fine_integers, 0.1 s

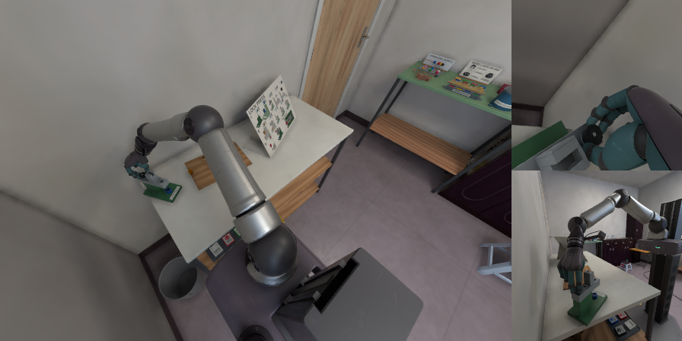R 704 181 123, 0 1 -100, 44 90 1, 19, tips 16 33 124, 25 67 126, 6 65 125, -10 40 58, -21 40 53. Base. Camera 1 108 805, 46 -39 -80, -65 -76 0
70440,18081,12272,-7081,-30586,-187,1881,1567,3255,12375,2472,6733,12604,620,6540,12516,-953,4025,5835,-2089,4042,5294,0,0,0

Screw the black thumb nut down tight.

70396,16709,12269,-7085,-30587,-108,381,1567,4255,12075,2272,5433,12204,620,5746,12249,-961,4098,5674,-2089,4142,5094,-2,-14,-13
